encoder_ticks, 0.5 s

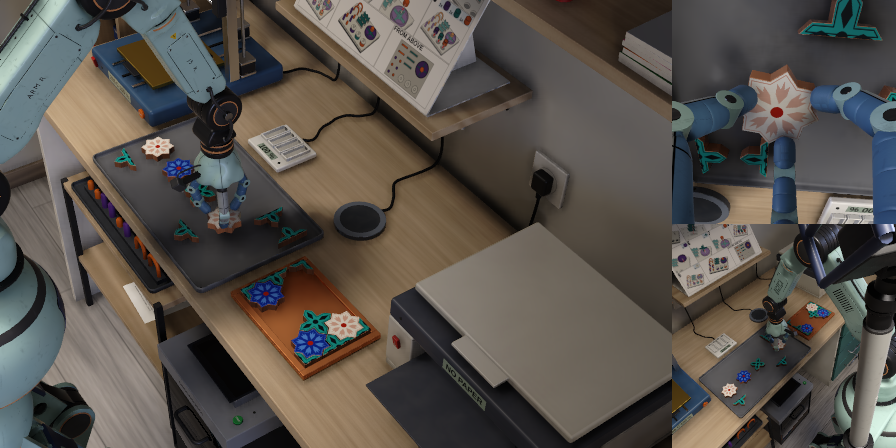R joints -1 33 116 0 24 -66, 420 11 67, 0 0 -100, 39 92 0, 44, tips 0 -30 147, 26 15 147, -26 15 147. Torso joints 288. Base. Camera -239 -1265 1372, 43 59 -68, 82 -57 3
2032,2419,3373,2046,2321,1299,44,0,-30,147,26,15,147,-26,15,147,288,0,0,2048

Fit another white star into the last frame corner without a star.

2217,2460,3263,2087,2388,1369,29,0,-23,144,18,11,144,-17,9,144,288,0,0,2048
